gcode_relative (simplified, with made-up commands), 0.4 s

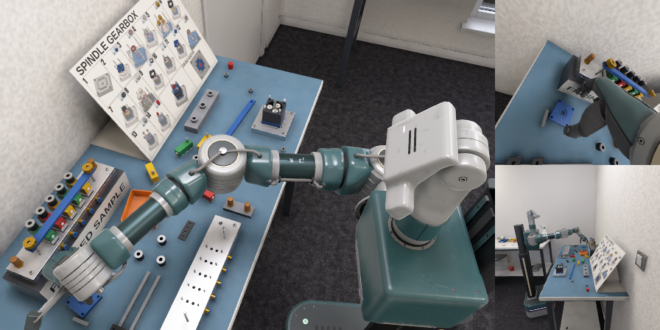R 708 70 74, 0 0 -100, 88 -48 0, 75, tips 15 2 125, 23 91 125, 6 92 125, -10 40 66, -21 40 59. Base. Camera 310 351 915, 5 -61 -79, -100 -8 0

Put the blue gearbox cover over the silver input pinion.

G91 G1 X-0.3 Y0.6 Z-39.4 A0.0 B0.0 C0.0 S74.9
